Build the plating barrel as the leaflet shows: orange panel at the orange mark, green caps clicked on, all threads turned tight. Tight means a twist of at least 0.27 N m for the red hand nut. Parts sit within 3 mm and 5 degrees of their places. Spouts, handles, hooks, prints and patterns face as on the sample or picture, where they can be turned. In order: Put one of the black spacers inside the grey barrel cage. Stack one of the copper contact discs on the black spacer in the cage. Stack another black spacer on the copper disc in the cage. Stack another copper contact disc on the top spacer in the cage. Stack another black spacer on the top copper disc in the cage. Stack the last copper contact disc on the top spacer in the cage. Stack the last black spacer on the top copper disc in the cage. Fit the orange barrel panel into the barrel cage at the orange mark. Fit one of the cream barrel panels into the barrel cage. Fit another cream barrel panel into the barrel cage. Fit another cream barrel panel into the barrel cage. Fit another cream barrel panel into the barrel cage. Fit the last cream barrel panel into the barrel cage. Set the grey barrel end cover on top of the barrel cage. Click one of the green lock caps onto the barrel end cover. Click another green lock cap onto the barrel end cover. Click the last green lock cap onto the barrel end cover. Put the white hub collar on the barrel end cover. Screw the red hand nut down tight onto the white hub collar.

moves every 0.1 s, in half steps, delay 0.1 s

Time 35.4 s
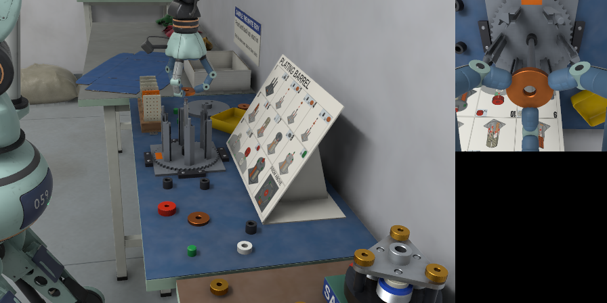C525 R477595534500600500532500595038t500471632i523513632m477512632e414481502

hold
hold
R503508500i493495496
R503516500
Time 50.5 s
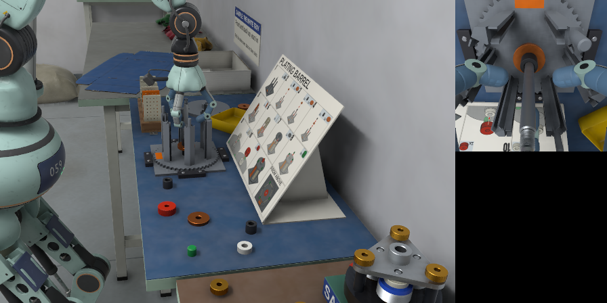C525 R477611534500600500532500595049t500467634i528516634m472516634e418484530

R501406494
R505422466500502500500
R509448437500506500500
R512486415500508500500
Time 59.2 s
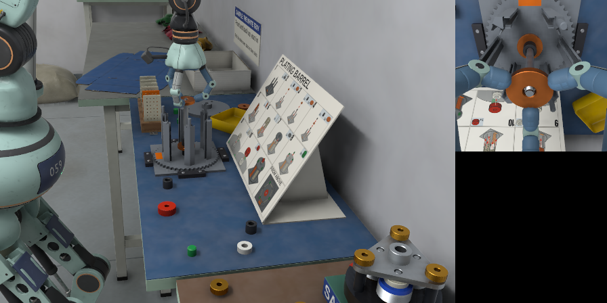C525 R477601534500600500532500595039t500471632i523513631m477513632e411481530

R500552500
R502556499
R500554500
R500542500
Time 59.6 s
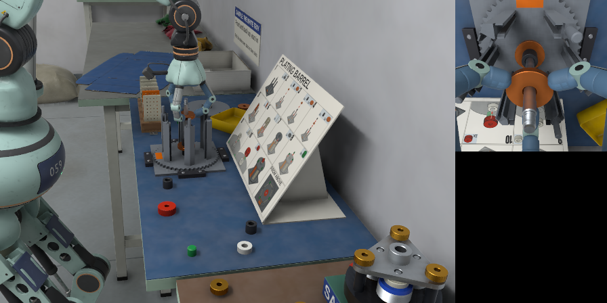C525 R477611534500600500532500595039t500471632i523513631m477513632e418484530

R500524500
R500510500
hold
hold
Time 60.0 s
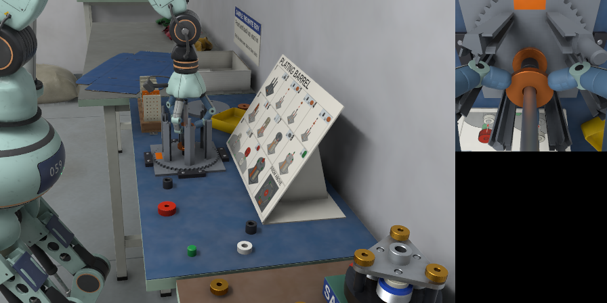C525 R477618534500600500532500595039t500471632i523513631m477513632e423487530

hold
Rt500503499i496498499m504498499
R500498500t500500501i499500500m501500500
Rt500498500i502501500m498501500
R500496500t500496500i503502500m497502499
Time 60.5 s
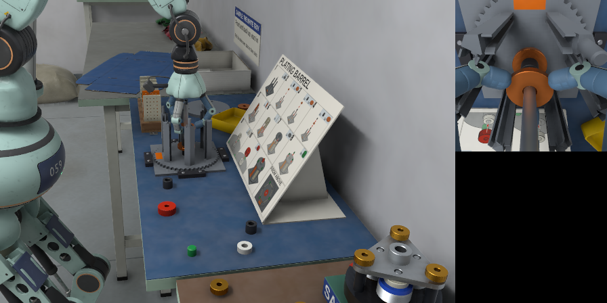C525 R477617534500600500532500595040t500471633i524513632m476513633e423487530

R500488500t500495501i505503503m494503502
R500474500t500496502m495503503
R500448500t500498502i503503503
R498424501
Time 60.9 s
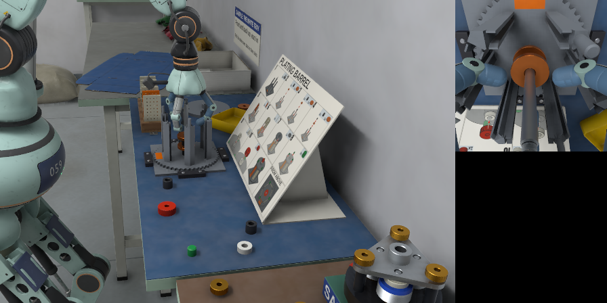C525 R477613534500600500532500595051t500465634i529516634m471516634e418484530

R497408500500498500500t500501501
R498402494498496501500
R493414470498492501500
R488440442500486500500
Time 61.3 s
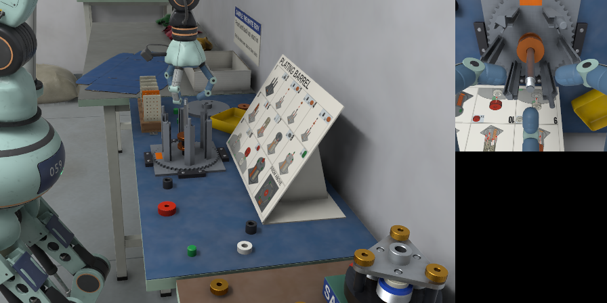C525 R477596533500600500531500595052t500466635i529517635m470517635e408479530

R481484420500484500500
R480522408498482501500
R483548411498482501500
R483562419498484501500
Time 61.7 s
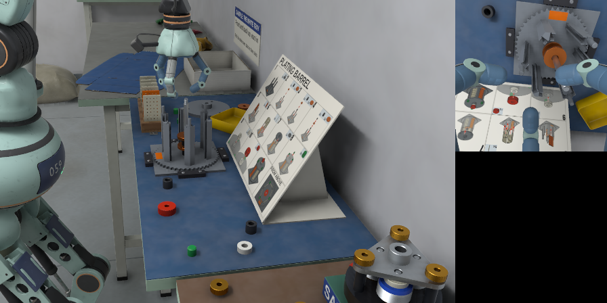C525 R473590517500600500520500598052t500466635i529517635m470517635e403478527

R482572424498484501500
R485578432498484501500
R489588447497484500500
R494594465499488498500
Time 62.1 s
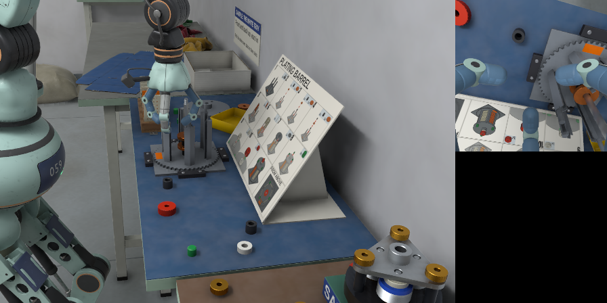C525 R470605501499600501507499600052t500466635i529517635m470517635e412482521

R495592484499494498500
R499584496
R500560500
R500536500
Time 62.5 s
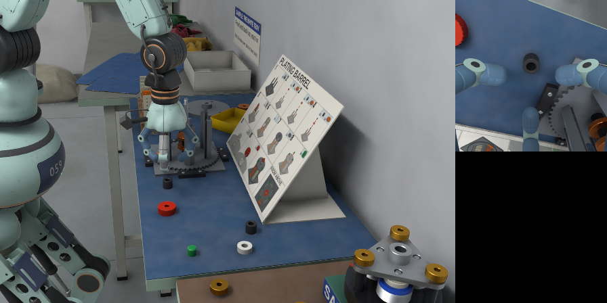C525 R469625496500600500501500600052t500466635i529517635m470517635e425490515

R500516500
hold
hold
hold
R501506502t500505497i496497497m504498497
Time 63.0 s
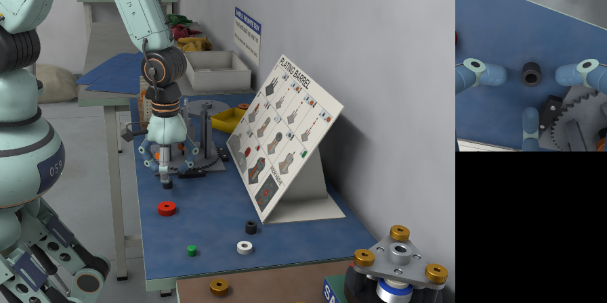C525 R469630496500600500501500600052t500466635i529517635m470517635e428492514

R500514503
R500522503m504498498
R500528503i496498499m504498499
R500526500m503499500
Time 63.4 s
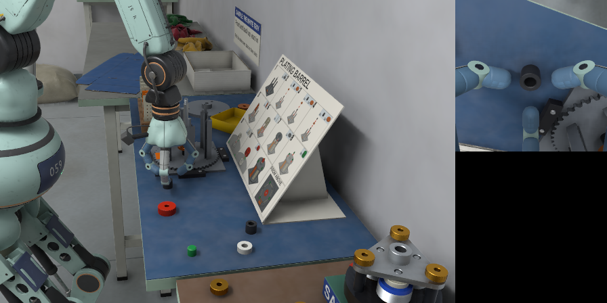C525 R469633497500600500501500600043t500471633i526515633m474515632e430494513

R500518500t500501500i498499500m502499500
Rt500499500i498499499m502499499
R500502500t500502500i500500501m501500500
hold
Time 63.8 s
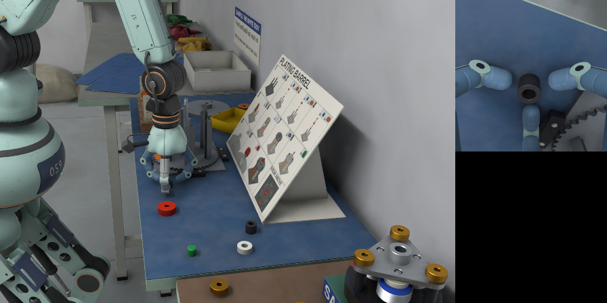C525 R469637497500600500501500600038t500472632i523513632m477513632e433496512

Ri500500501m500500501
Rt500505500i496497500m504498500
Rm504497500
Rt500504500i495497500m504497500
Rt500503500i495498500m504497500
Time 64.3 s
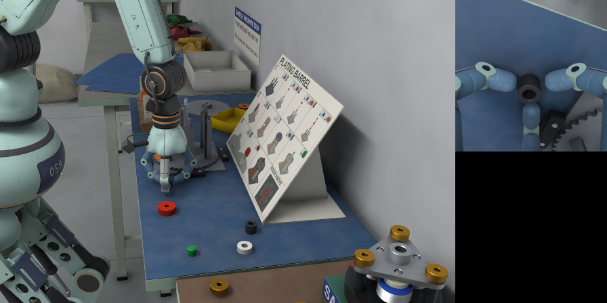C525 R469637497500600500501500600030t500477632i520511633m480512632e433496512

Rt500503500i495498500m504498500
Rt500503500i495497500m504498500
Rt500504500i495497500m504498500
Rt500504500i495497500m504498500
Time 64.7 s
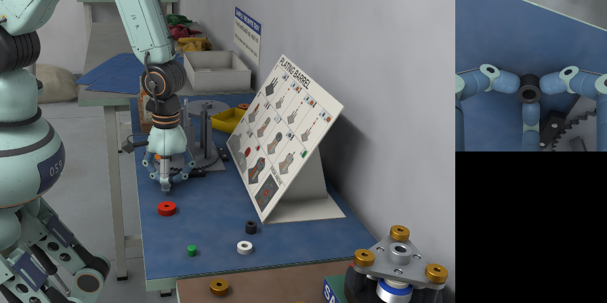C525 R469637497500600500501500600020t500480633i514508633m485509633e433496512

Rt500499500i500500499m504498500
Rt500501499i497498498m502499499
Rt500503497i494496495m505497496
Rt500505497i492495495m505497495
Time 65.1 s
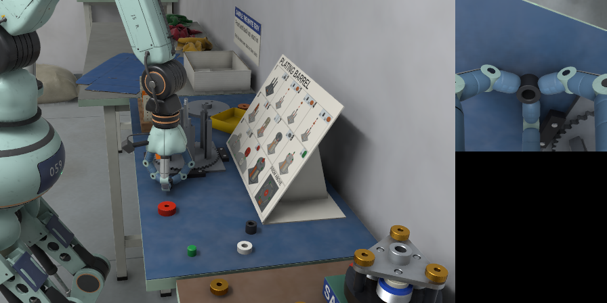C525 R469637497500600500501500600017t500481632i513508633m487508633e433496512

R500498500m505497496
R500486500i494496496
R500470500
R500442500
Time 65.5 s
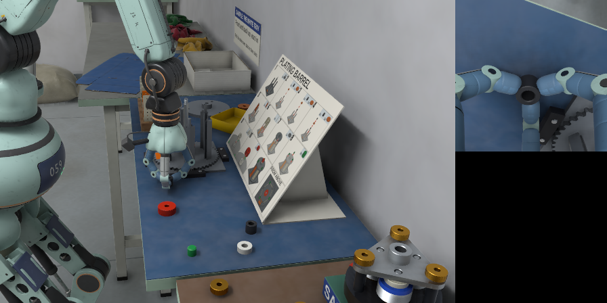C525 R469635497501600500501500600017t500481632i513507632m487508632e432495513

R500418503
R500402507501504502500
R502396513501508502500t500505498i493496496
R507396530500512500500i492495495m507496496
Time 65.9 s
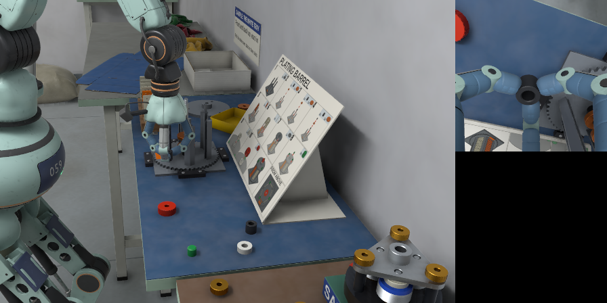C525 R469616498500600500504500600017t500481632i513507632m487508632e421487517

R511406546500516500500t500506497i491494494m508495495
R514416564501518502500
R518428576501518502500
R522442588501516502500
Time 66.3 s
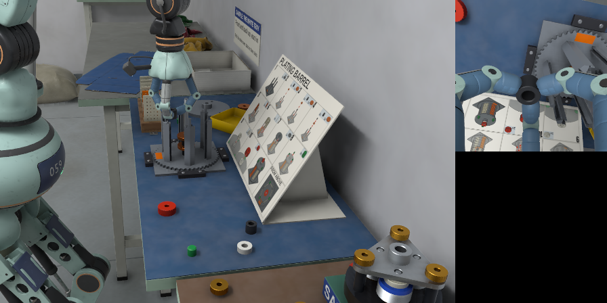C525 R472596509500600499516500599016t500481632i513507633m487507632e407479524

R522458595501516502500
R521484594503516500500
R520506582502514499500
R514522554503510500500
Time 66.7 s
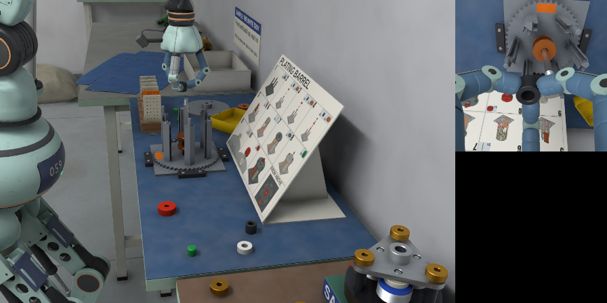C525 R476589529500600499528501596016t500481632i513507633m487507632e403478529

R508528524503506500500t500505498i493495495m506496496
R502518506t500504498i494495495m505497496
Ri494496496
hold
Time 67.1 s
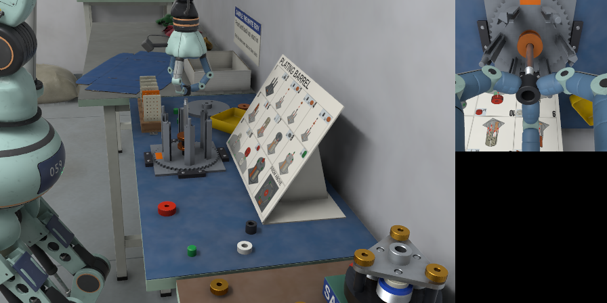C525 R477593534500600500532500595016t500481632i513507633m487507632e407479530

Rm505497497
R500502500
R500510500
R500518500
R500522500
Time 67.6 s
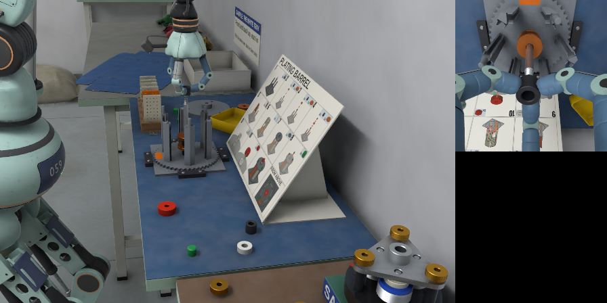C525 R477594534500600500531500595017t500481632i512507633m487507632e408479530

R500524500
R500526500
R500530500
R501542502
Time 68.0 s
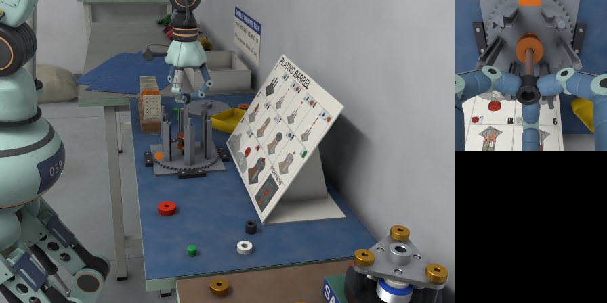C525 R477600534500600500531500595017t500481632i512507633m487507632e411481530

R500558500
R500562500i495495496
R500560500
R500544500
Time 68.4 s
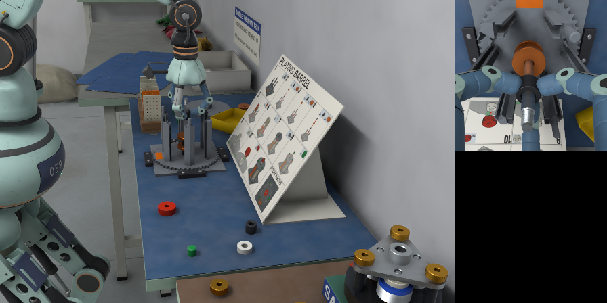C525 R477611534500600500531500595017t500481632i513507633m487507632e418484530

R500528500
R500512500
hold
hold
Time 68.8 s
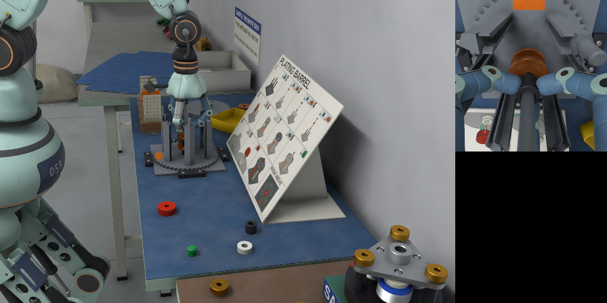C525 R477618534500600500531500595017t500481632i513507633m487507632e423487531

R500498500t500503499i496496497m504497498
Rt500501499i499499499m501499499
R500498500t500499500i501501500m499501500
R500496500t500497500i503502500m497502500
R500488500t500495500i504502500m495503500
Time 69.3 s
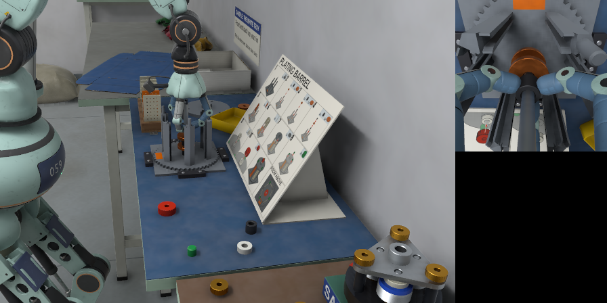C525 R477618534500600500531500595018t500480632i514507633m486508632e423487531

R500476500t500485502i517510501m485509502
R500450500t500488502i514508502m487508502
R498426501
R498410501t500498500
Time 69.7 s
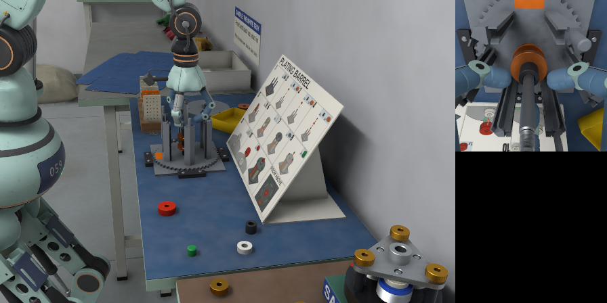C525 R477612534500600500531500595044t500468634i525514634m475514634e419484530

R501402504i501501500
R510410525t500501500
R521428549500498500500
R533458573500496500500
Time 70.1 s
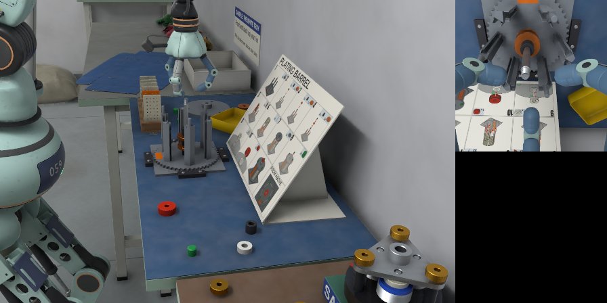C525 R478592536500600500531500595051t500466634i529517635m471517634e407479530

R539486588500494500500
R541508594501494502500
R540518592501494502500
R540526592
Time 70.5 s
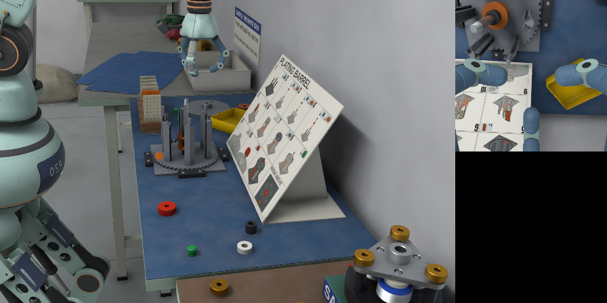C525 R485587554500600500528501596051t500467634i529517635m471517634e412481535

R540530592502496499500
R539534588502494499500
R539538588502494499500
R537540589502494499500
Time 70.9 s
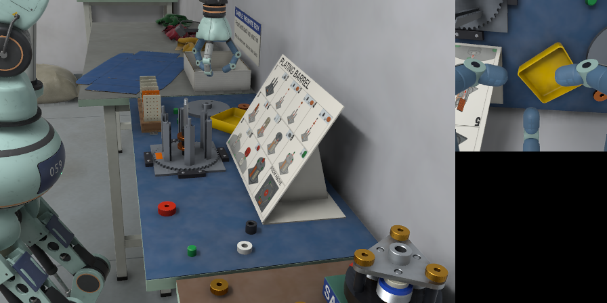C525 R494593574499600499524501597051t500467634i529517635m471517634e424489544

R537540585
R537544585502496499500
R537546585502494499500
R535548583502494499500
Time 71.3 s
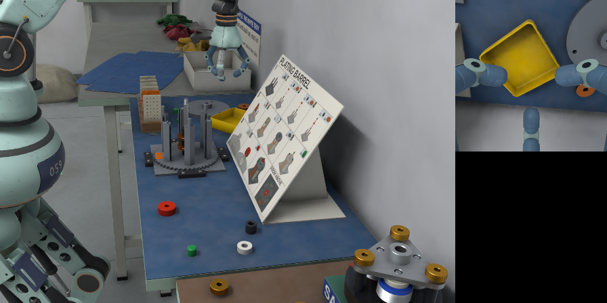C525 R502602593499600499521501598051t500467634i529517635m471517634e435500556

R536550580502496499500
R536554580502496499500
R535556579502494499500
R534558577502494499500
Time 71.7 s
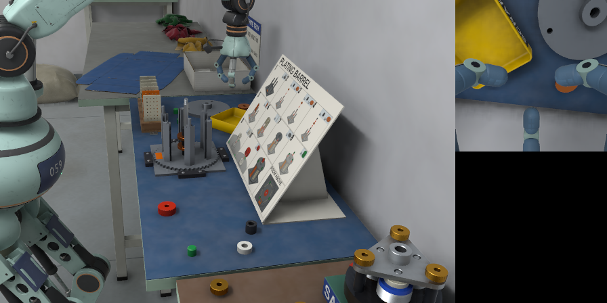C525 R511614614499600500516501599051t500467634i529517635m471517634e445521570

R533560573500496497500
R527562564500496497500
R522560551502496499500
R516548533502496499500
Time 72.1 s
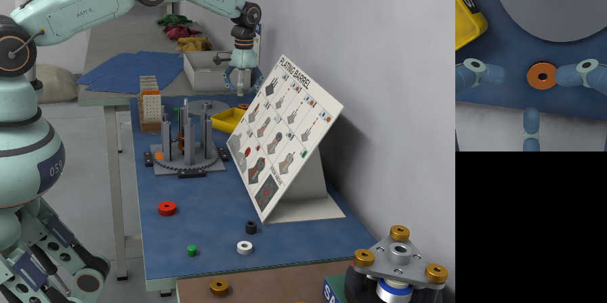C525 R516626627500600499513501599051t500467634i529517635m471517634e449538579

R508532514
R502516506
hold
hold
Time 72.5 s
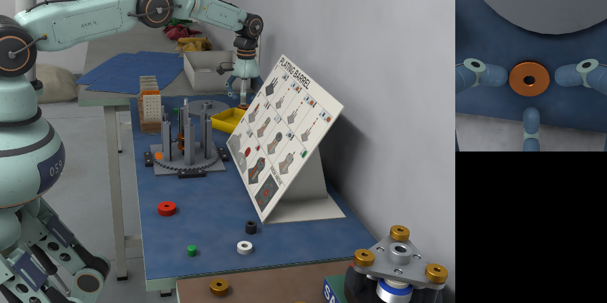C525 R518634632500600500511500599051t500467634i529517635m471517634e450550582

hold
R502502499
R503506498
R502508499
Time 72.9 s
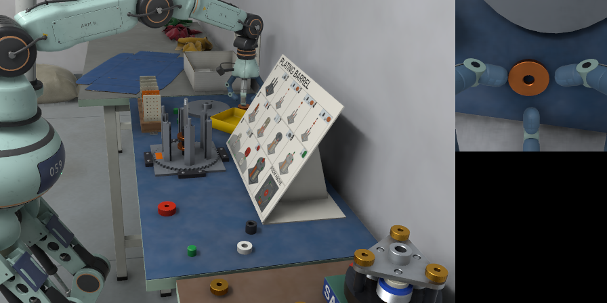C525 R519634632500600500511500599051t500467634i529517635m471517634e451550582

R502510499
R502510499
R502510499
R501510502
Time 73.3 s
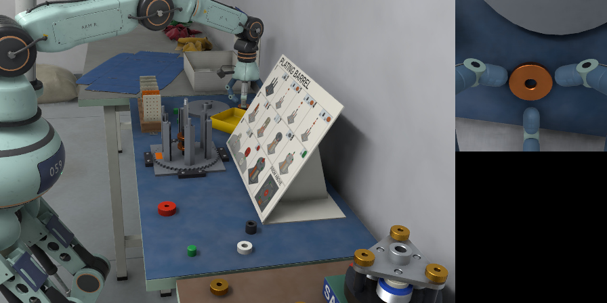C525 R519636632500600500511500599051t500467634i529517635m471517634e451552582

R501510502
R500510500
R500510500
R500510500
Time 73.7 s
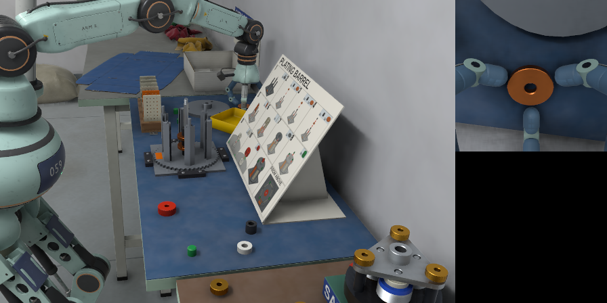C525 R519638632500600500512500599051t500467634i529517634m471517634e451553582

R500500500
hold
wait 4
R500504500t500503499i497498499m503498499
R500508500t500505498i496497498m504497498
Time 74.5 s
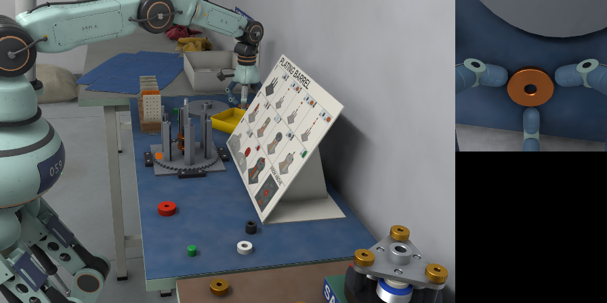C525 R519638632500600500511500599051t500467634i529517634m471517634e451553582

R500512500
R500514500i496498499m505497499
R500514500t500496501i496498500
R500516500t500496502i500500501m500500501
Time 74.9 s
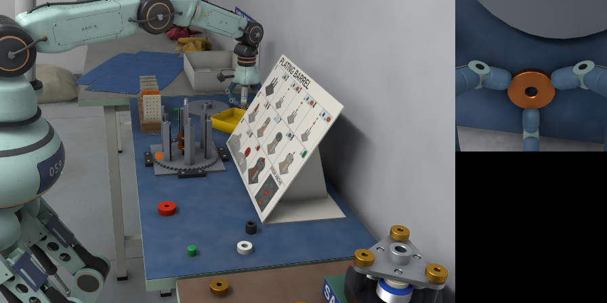C525 R519639632500600500512500599041t500471632i525514632m476514632e451554582

Rt500500501i497499499m503499499
Rt500504500i494497498m506497497
Rt500506499i491496496m509496496
hold
Rt500506499i490495497m509495497
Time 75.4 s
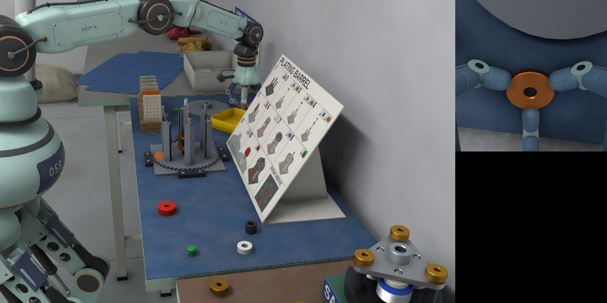C525 R519639632500600500512500599039t500471631i524513631m477513631e451554582

R501512502
R501506502
R500496500
R500484500
R499468498
R495444489500502500500t500506497i491494495m510495495
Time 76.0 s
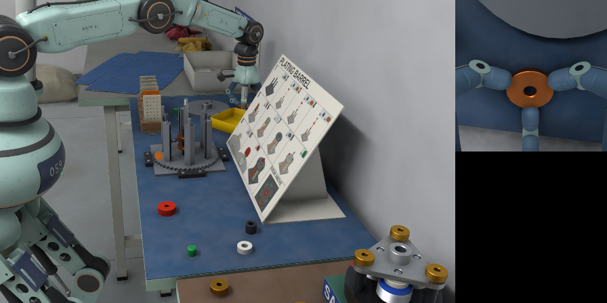C525 R519638632500600500512500599038t500471632i523513632m477512632e451553582

R490426475
R481422457500504500500
R475424442500506500500m509495495
R470430431
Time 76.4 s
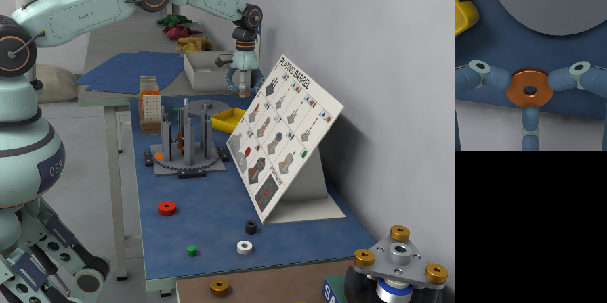C525 R517624626500600500513500599038t500471632i523513632m477512632e449536578

R466438423500504503500
R466446419500506503500
R465450417498506501500
R463454415498506501500
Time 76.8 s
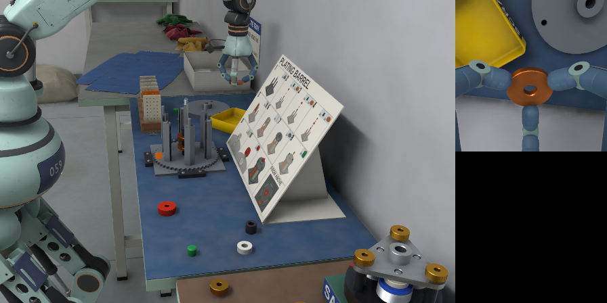C525 R510610610500600500517500598038t500471632i523512632m477512632e442513566

R462458414
R463462411498504501500
R463466411498506501500
R463468411498506501500
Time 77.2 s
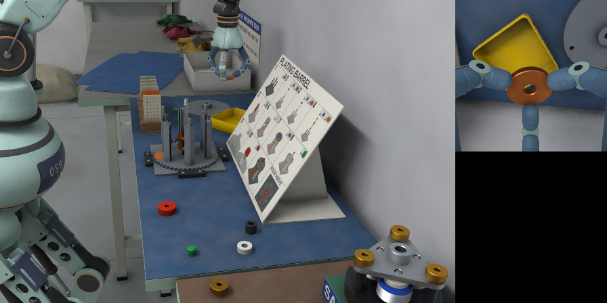C525 R501601591500600500521500598038t500471632i523512632m477512632e433498554

R460470411498506501500
R460472408
R459474406500504503500
R460478408498506501500
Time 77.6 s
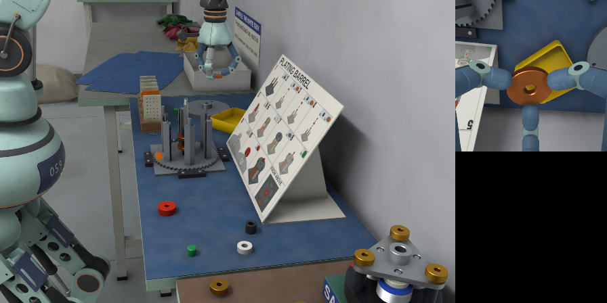C525 R493594571501600500525500597038t500471632i523512632m477512632e423488543

R462484407498506501500
R459488406498506501500i492494496m508494496
R459494406498506501500
R463504415500504500500
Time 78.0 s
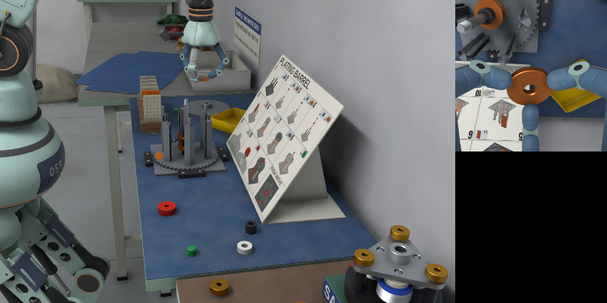C525 R484591550500600500529500596038t500471632i523512632m477512632e412481534

R470516428498504501500
R480522452
R491522477498502501500
R497512492
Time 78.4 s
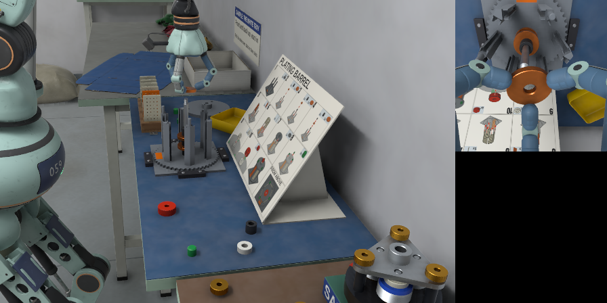C525 R477593535500600500532500595037t500471632i523512632m477512632e407479530

hold
R500500500
hold
R501500502502500499500
R500504500509500496500
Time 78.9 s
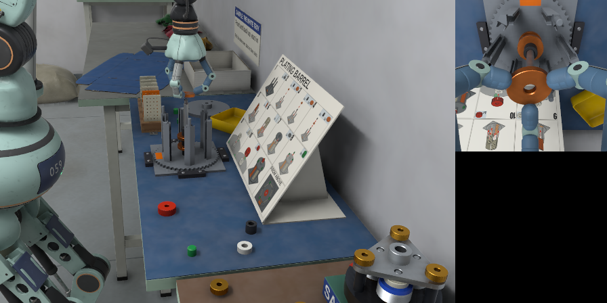C525 R477595534500600500532500595037t500471632i523512632m477512632e408479530

R500510497517500493500
R500516497515500494500
R500520500
R501524502502500499500
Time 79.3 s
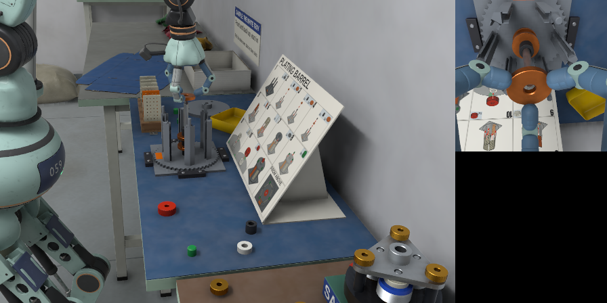C525 R477597534503600509532490594037t500471632i523512632m477512632e408479529

R501526502
R499538498
R502550499
R502554499
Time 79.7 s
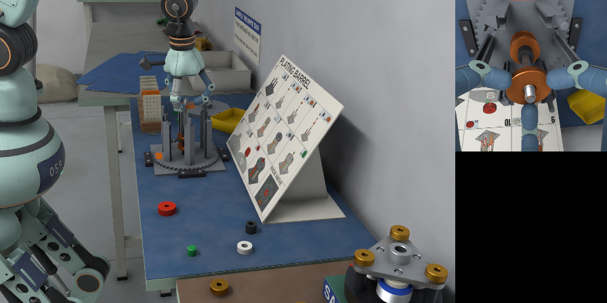C525 R477604534504599510532489594037t500472632i523511632m477511632e412481529

R500550500
R500536500
R500524500
R500510500
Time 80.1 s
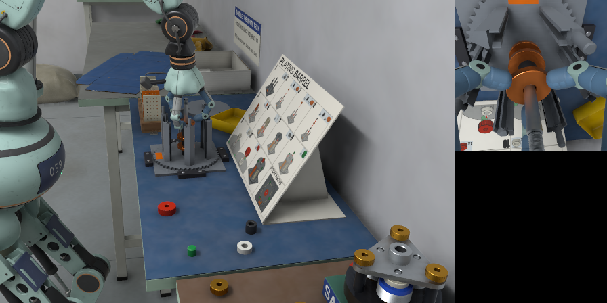C525 R477614534504599510532489594037t500472632i523511632m477511632e419485528

hold
Ri492495495m508494495
hold
Rt500504498i494496496m506495496
Rt500501500i498499499m502498499
R500498500t500499500i501501500m499501500
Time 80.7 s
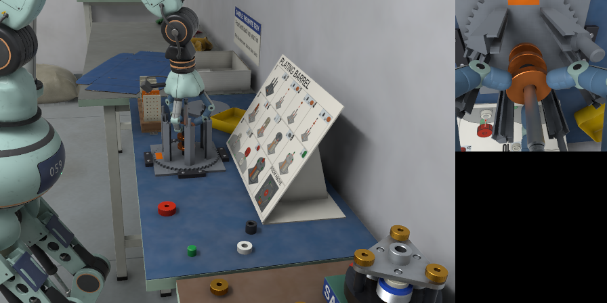C525 R477615534504599510532489594037t500472632i523511632m477511633e420485528

Rt500497500i503502500m497502500
R500496500t500495502i505503500m495503500
R500488500t500494504i506505503m493505503
R500476500t500497503
